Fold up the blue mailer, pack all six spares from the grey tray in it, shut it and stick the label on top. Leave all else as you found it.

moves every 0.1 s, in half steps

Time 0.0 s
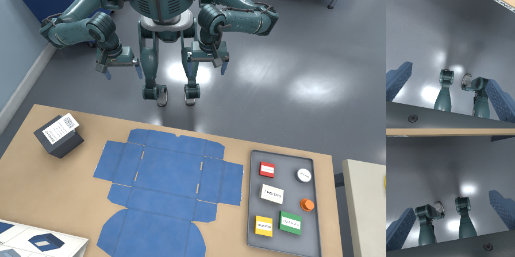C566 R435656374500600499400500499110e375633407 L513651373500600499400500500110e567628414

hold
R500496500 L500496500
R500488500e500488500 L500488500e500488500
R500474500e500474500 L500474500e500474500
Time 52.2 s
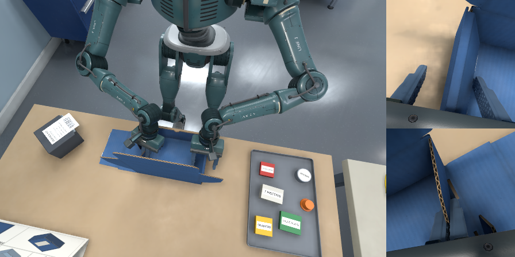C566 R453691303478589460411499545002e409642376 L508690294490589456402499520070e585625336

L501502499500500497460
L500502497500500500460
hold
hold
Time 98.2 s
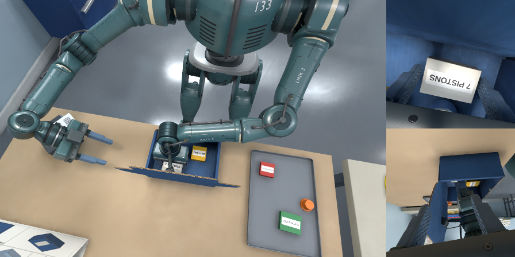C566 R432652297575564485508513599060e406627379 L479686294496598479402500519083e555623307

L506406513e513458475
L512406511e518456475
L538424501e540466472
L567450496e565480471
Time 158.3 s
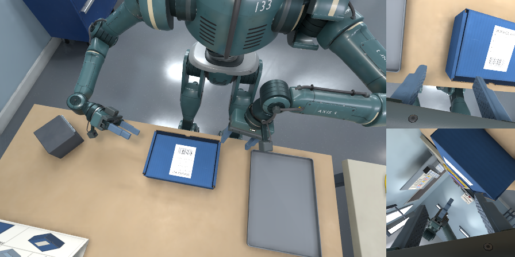C566 R449660315587518454510585552070e416639414 L531649301475596485405480524070e619597301

hold
hold
hold
hold
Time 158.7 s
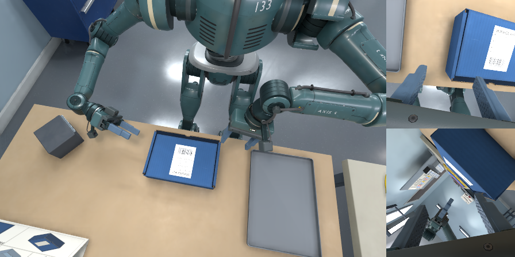C566 R449660315587518454510585552070e416639414 L531649301475596485405480524070e619597301

done
